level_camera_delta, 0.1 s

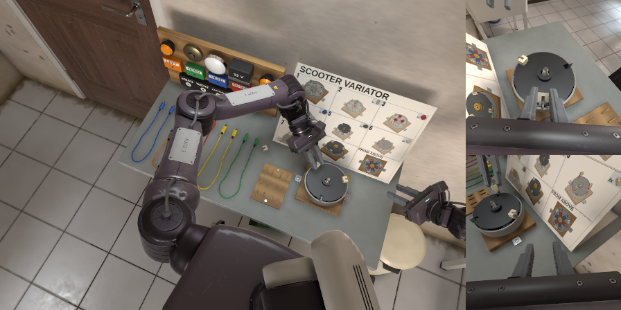R 478 976 315, -43 66 62, 82 0 58, 29. L 255 989 417, 44 68 -59, -80 0 -60, 17. Base. Camera 1093, -1 91 41, 100 1 0

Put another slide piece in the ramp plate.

R500500500500500500500 L501504499500500500495 B500500500
